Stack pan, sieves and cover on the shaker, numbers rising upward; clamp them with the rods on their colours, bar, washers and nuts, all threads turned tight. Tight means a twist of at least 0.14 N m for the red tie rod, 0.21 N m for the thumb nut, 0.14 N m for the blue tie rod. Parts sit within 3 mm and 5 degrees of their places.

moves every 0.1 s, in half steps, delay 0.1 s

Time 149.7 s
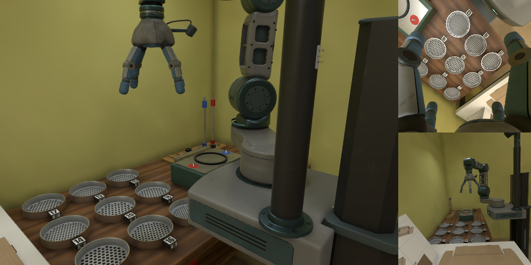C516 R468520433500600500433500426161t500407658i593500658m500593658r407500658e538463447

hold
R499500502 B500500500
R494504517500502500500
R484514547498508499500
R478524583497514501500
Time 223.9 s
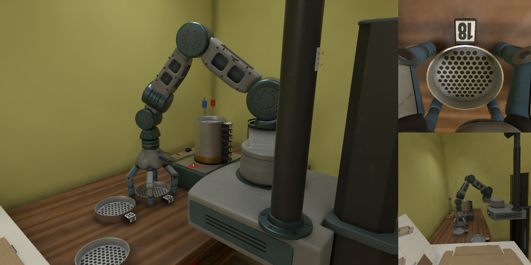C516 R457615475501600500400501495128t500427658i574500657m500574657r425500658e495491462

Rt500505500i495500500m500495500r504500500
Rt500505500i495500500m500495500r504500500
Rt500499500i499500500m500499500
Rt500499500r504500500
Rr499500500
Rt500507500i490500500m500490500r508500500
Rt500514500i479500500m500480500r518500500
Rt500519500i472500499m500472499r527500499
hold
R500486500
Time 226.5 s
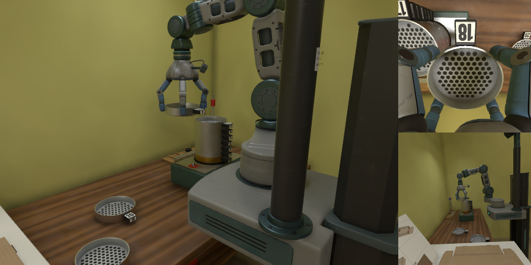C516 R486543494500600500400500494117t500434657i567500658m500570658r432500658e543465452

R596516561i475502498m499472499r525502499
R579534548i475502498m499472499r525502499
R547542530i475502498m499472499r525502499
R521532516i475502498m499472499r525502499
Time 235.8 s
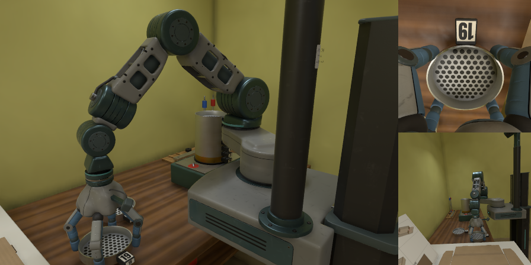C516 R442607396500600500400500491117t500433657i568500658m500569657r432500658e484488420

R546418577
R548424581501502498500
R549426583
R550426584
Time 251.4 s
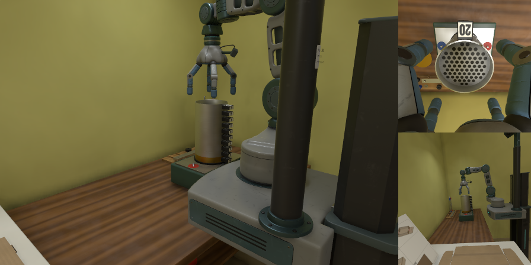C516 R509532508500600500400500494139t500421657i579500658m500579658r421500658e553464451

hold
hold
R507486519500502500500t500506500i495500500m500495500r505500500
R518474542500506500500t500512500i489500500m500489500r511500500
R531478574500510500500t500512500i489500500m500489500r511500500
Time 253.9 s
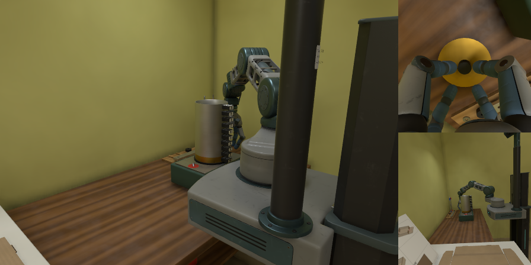C516 R535604568500600500417500556044t500469657i532500658m500532658r468500658e545506505

hold
R501528498
R501554498
R499556497
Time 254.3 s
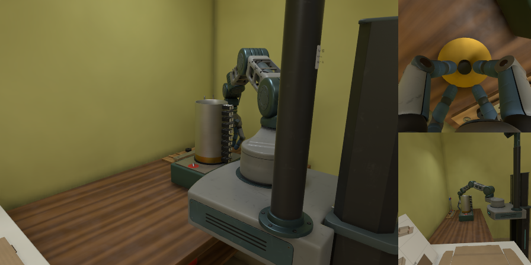C516 R535606568500600500418500557045t500469657i532500658m500532658r468500658e545507505

R498538499
R501518498
hold
R500500500
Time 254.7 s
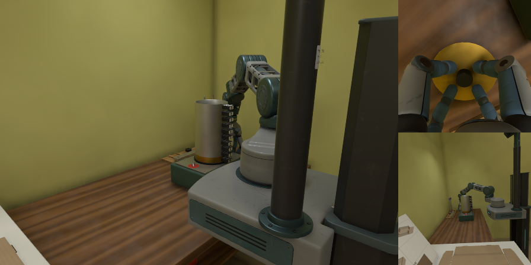C516 R535614568500600499418501557045t500469657i532500658m500532658r468500658e544512507

hold
R500500500t500505500i494500500m500495500r506500500
hold
Rt500505500i494500500m500494500r506500500
Rt500505500i494500500m500494500r506500500
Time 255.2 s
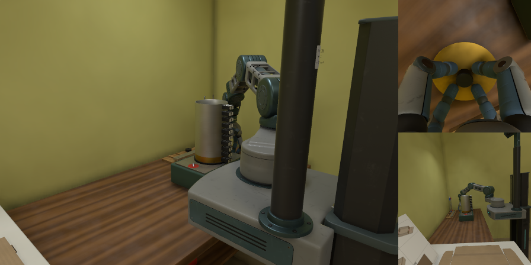C516 R535615568500600500418500557038t500472657i528500658m500529658r472500658e544512507

Rt500505500i494500500m500494500r506500500
Rt500505500i494500500m500494500r506500500
Rt500505500i499500500m500497500r501500500
Rt500506497i489500495m500490495r511500495
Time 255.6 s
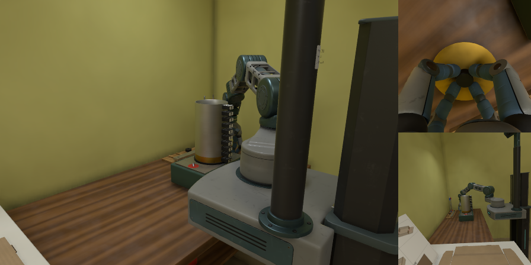C516 R535614568500600500418500557027t500477658i523500659m500523658r477500659e544512507

Rt500512493i479500489m500480489r521500489
Rt500517490i472500483m500472483r528500483
R500496500t500516491i473500484m500473484r527500484
R500472500m500474485
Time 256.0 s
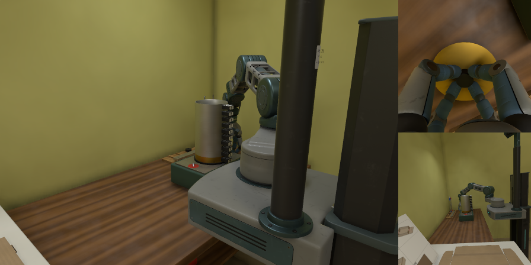C516 R535615568500600500418500557024t500479656i521500657m500522657r479500657e544512507

R498444499
R498412496
R496390495e508444472
R495378492
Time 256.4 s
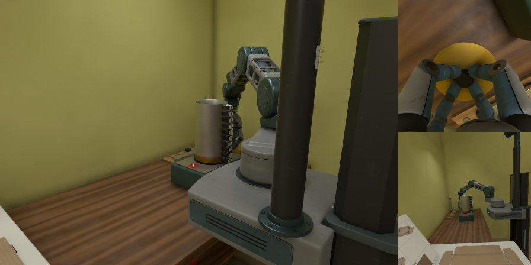C516 R535601567500600500418500557024t500479656i521500657m500522657r479500657e545505505

R496376488
R492376483
R488376478
R487378473
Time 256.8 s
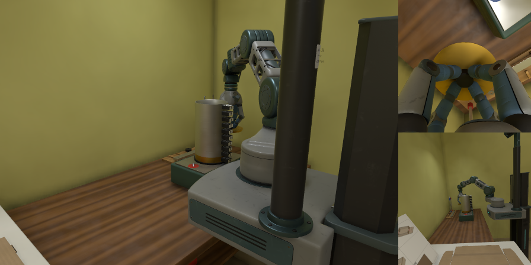C516 R533574565500600500418500557024t500479656i521500657m500522657r479500657e546492497

R483380468
R479384458e497458456
R476388449e500460452
R473396438
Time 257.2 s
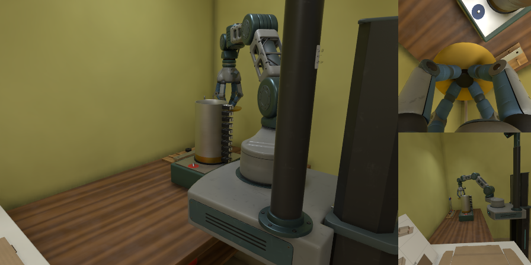C516 R530549557500600500418500557024t500479656i521500657m500522657r479500657e546481488

R467404429
R461418416
R456432405
R453454396
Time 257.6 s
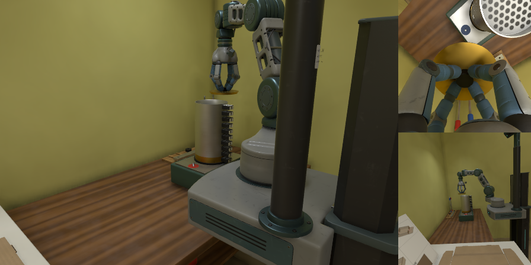C516 R523530540500600500418500557024t500479656i521500657m500522657r479500657e546471474

R449474391
R451498391e525480428
R454516397e527488439
R467528422e520492458
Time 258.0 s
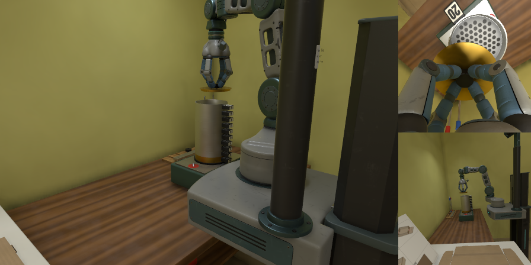C516 R513527517501600500418500557024t500479656i521500657m500522657r479500657e549465457

R476532452
R490522479
hold
R500500500
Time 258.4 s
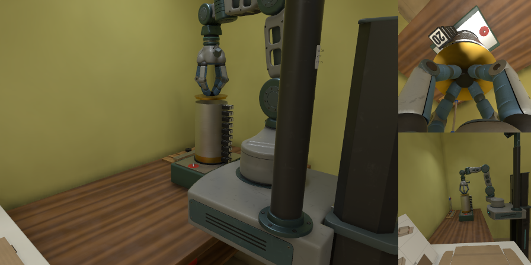C516 R509532508501600500418501557024t500479656i521500657m500522657r479500657e551464451

hold
hold
hold
R501500498
R502504497
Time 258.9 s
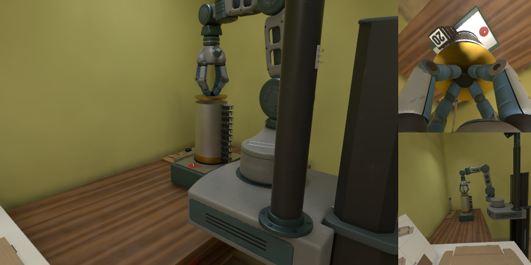C516 R509532508500600500418501557024t500479656i521500657m500522657r479500657e551464451

R502512497t500515493
R501520498
R500518500
R500512500
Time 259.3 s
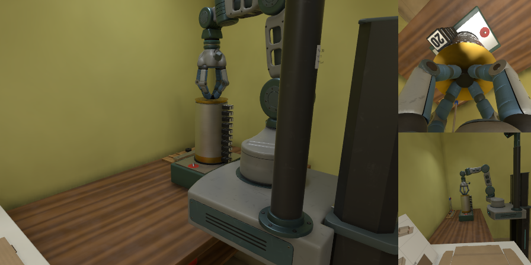C516 R509536508500600499418501557024t500479656i521500657m500521657r479500657e552464451

hold
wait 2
R500500500t500508496i486500493m500486493r514500493
Rt500499500i501500500m500499500r500500501
Rt500498500i502500500m500502500r498500500
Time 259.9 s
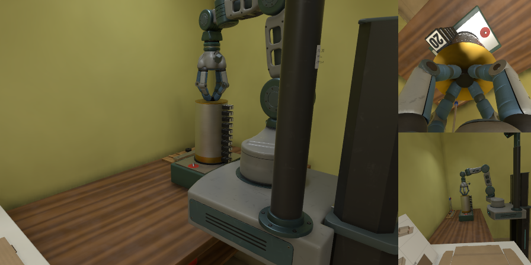C516 R509537508500600500418501557024t500479656i521500657m500522657r479500657e552464451

Rt500496500i504500500m500504500r496500500
Rt500492500i509500499m500508499r491500499
Rt500491500m500508499
Rt500495501i506500500m500506500
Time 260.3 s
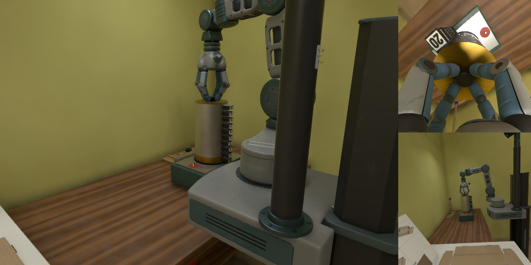C516 R509537508500600500418500557034t500474657i526500657m500526657r474500658e552464451

Rm500502500r498500500
hold
hold
hold
R500474500
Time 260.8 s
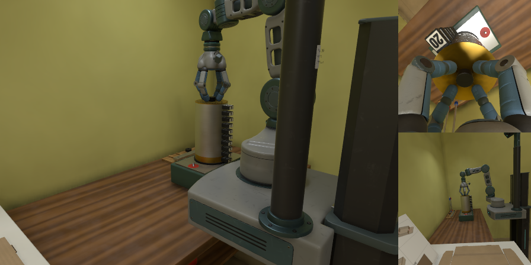C516 R509537508500600500418501557044t500469658i532500657m500531657r468500657e552464451

R498450499
R495448490
R489462476500496500500
R475482446500486500500
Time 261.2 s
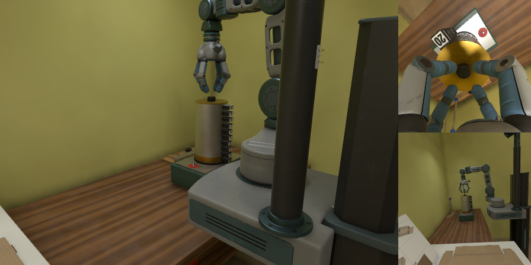C516 R508528507500600500417500557044t500469658i532500657m500531657r468500657e552464450

R463498417500474500500
R453504399500460500500
R449506391498446499500
R446504387498438499500
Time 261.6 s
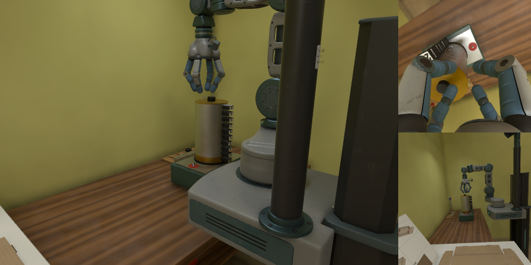C516 R500527488500600501407500536044t500469658i532500657m500531657r468500657e555463443

R446502387498434499500
R447498386497434501500
R446496387497434501500
R448496388498432499500
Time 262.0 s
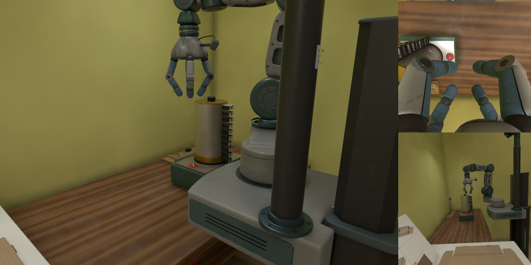C516 R489527464500600500401501489044t500469658i532500657m500531657r468500657e558464443

R446496387498432499500
R447494386497432501500
R447492386497434501500
R446490387497434501500
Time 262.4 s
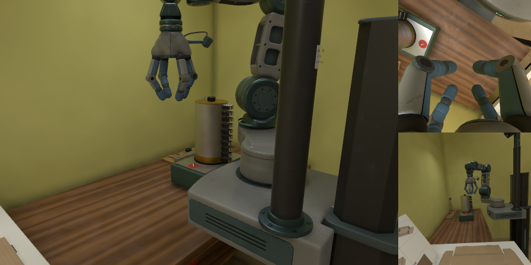C516 R478526439501600500418501442044t500469658i532500657m500531657r468500657e551464448

R445490386499432502500e421494490
R446490387499432502500
R449490387497434501500
R445490389497440501500
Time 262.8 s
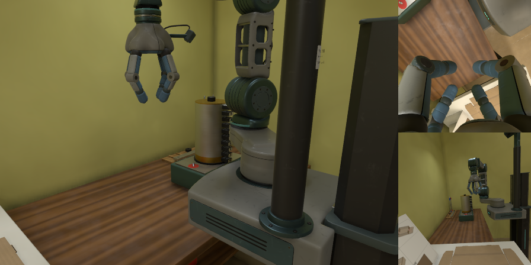C516 R467523415501600500456501410044t500469658i532500657m500531657r469500657e534463447

R448494396499450502500
R461498416499466502500
R473504442499480502500
R487504473499490502500
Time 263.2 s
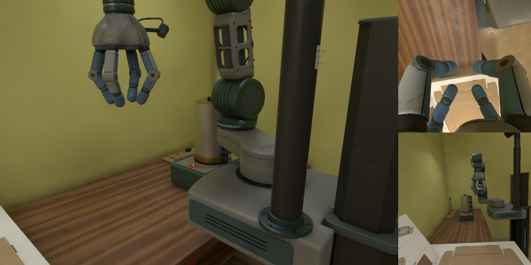C516 R458522395501600500487500401044t500469658i532500657m500531657r468500657e516464439

hold
R500500500
R499500502500500500500
hold
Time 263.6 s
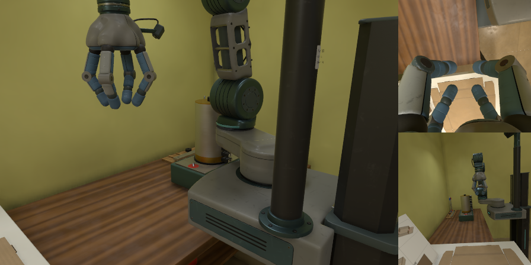C516 R457522393500600500490500401044t500469658i532500657m500531657r468500657e513464437

R500500500
B500500496
B500500490
B500500481
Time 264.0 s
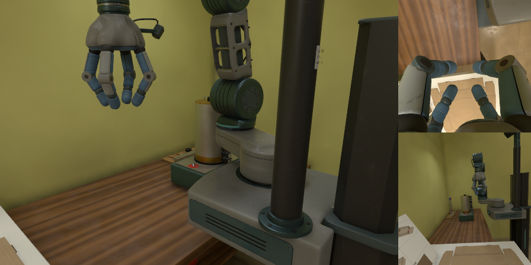C516 R457522393500600500489500401044t500469658i532500657m500531657r468500657e513464437

B500500474
B499500467
B499500461
R502500501 B500500454
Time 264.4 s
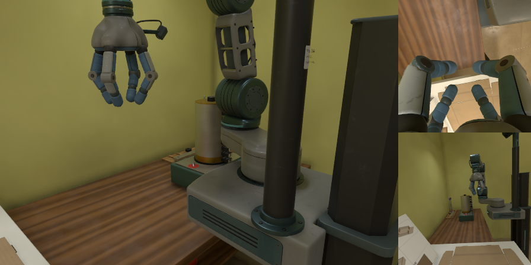C516 R457522401500600500481500402044t500469658i532500657m500531657r468500657e517464439

B500500449
B499500443
B499500438
B499500434
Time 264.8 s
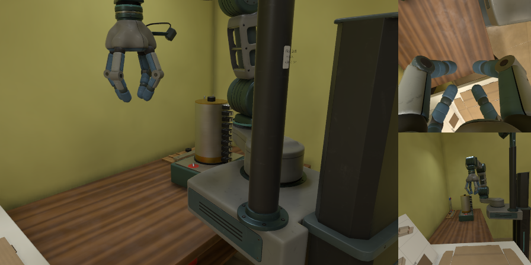C516 R460522417500600500465500406044t500469658i532500657m500531657r468500657e524464444

B499500430
B500500426
R502500501 B500500423
R501500503 B499500421
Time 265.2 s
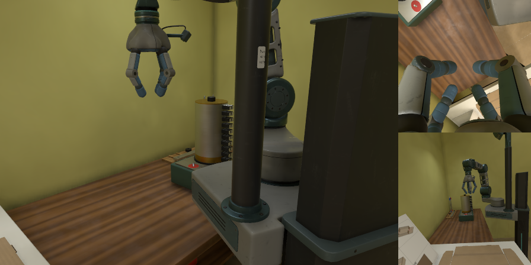C516 R467522436500600500445500417044t500469658i532500657m500531657r468500657e535464448

B499500419
B499500418
B499500418
B499500418
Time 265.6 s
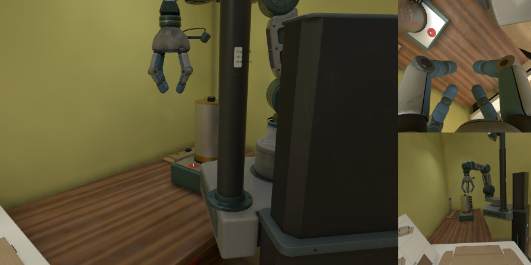C516 R480523455500600500426500433044t500469658i532500657m500531657r468500657e549464450

B499500419
B499500421
B499500424
B499500427
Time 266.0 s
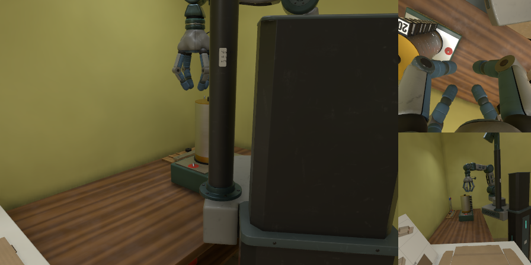C516 R497523470500600500412500453044t500469658i532500657m500531657r468500657e563464448

B499500431
B500500435
B500500440
B499500445
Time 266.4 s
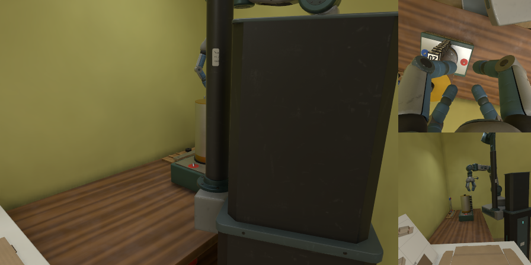C516 R514523480500600500404500473044t500469658i532500657m500531657r468500657e574464444

B499500451
B499500458
B500500464
R498500499 B500500471
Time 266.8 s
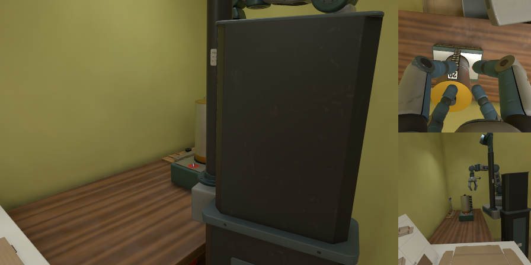C516 R527523484500600500401500487044t500469658i532500657m500531657r468500657e582464439

B500500478
B500500485
R497500501 B500500492
B502500498
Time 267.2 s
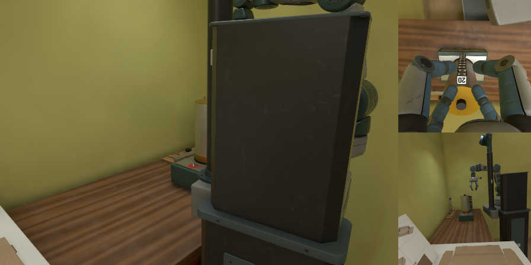C516 R532523485500600500400500493044t500469658i532500657m500531657r468500657e585464437

B510500503
B522500506
B533500509
B543500510
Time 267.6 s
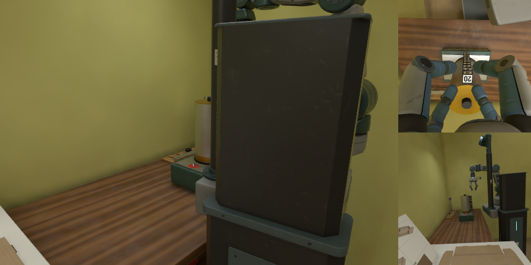C516 R535522490500600500400500493044t500469658i532500657m500531657r468500657e587464441

B551501512
R502500501 B557501514
B561501513
B563501512
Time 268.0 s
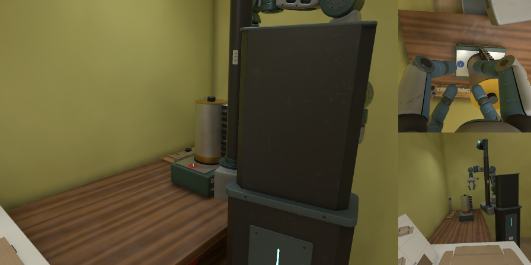C516 R544522510500600500401500489044t500469658i532500657m500531657r468500657e597464461

B563501513
B562501513
B558501512
B551501510
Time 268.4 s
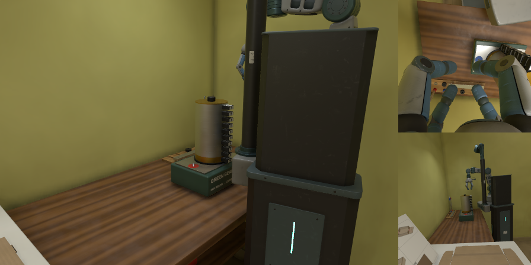C516 R553522533500600500401500485044t500469658i532500657m500531657r468500657e609464486

B542500508
B533500506
B523500505
B512500504
